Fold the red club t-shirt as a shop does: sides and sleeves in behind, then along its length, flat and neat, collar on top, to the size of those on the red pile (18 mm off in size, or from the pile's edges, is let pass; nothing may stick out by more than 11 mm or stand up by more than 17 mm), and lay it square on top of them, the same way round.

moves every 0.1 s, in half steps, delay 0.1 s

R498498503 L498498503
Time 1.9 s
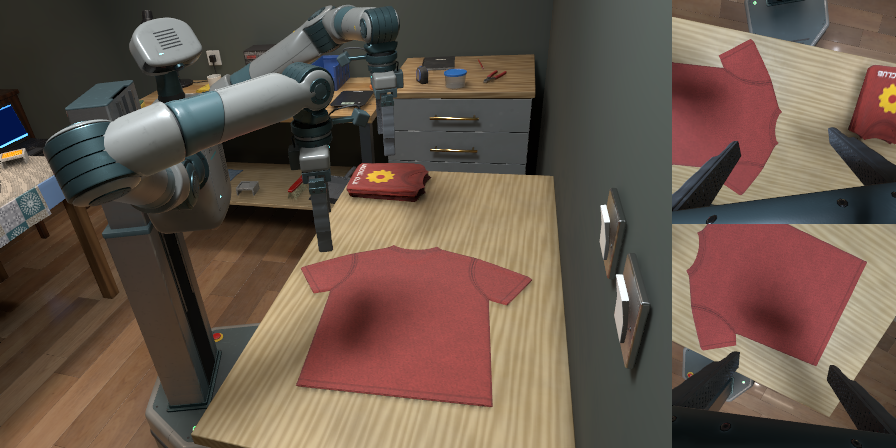C531 R481625457500600500503500400128e409563413 L518620542500600500497500600128e486565620

B500498495
B501495484
R497498498 L497498498 B502489468
B503484453
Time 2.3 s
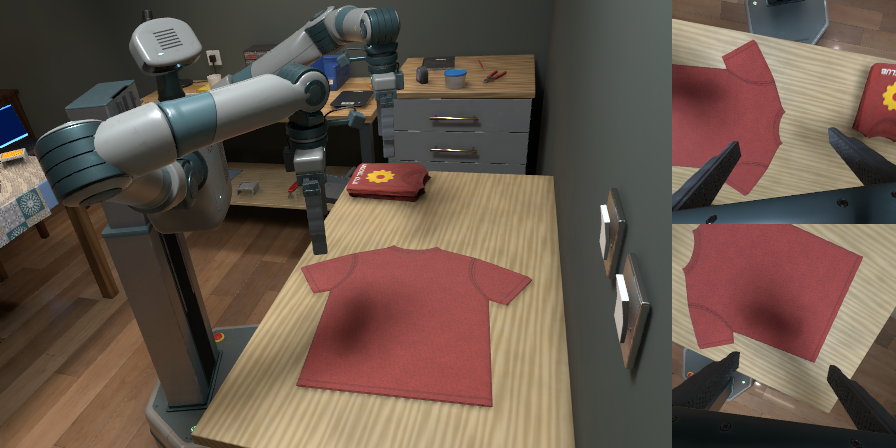C531 R478624453500600500500500400128e406562412 L517619537500600500500500600128e487565617

B503480442
B503477434
B503476429
R497496505 B503476429
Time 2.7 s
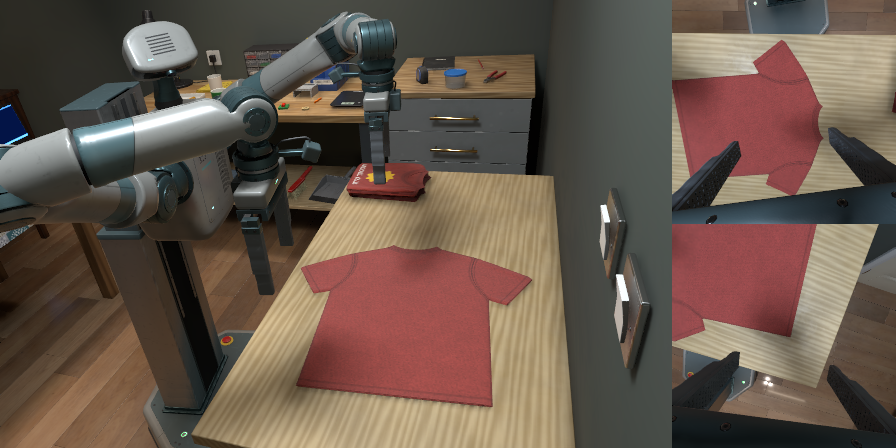C531 R458625427500600501482500402128e382563400 L511620502500600500518500598128e495565590

B503478434
B503481443
B503485454
B502489468
